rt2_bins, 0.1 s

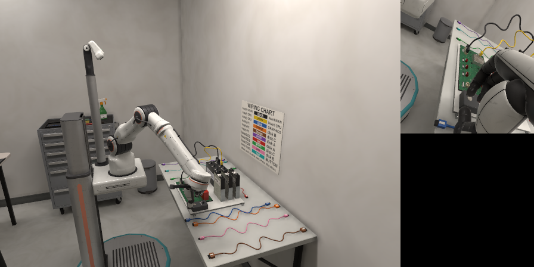R 358 -386 105, -2 20 -98, 25 95 19, 11, tips 25 43 154, 25 90 157, 9 62 106, -14 57 94, -30 55 85. Base. Camera 36 -1452 814, 33 90 -29, 94 -34 -1

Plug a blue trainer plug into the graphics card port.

0 127 123 119 131 141 127 234 128 128 128 128 128 128 128 128 128 128 128 128 128 128 128 128 128 128
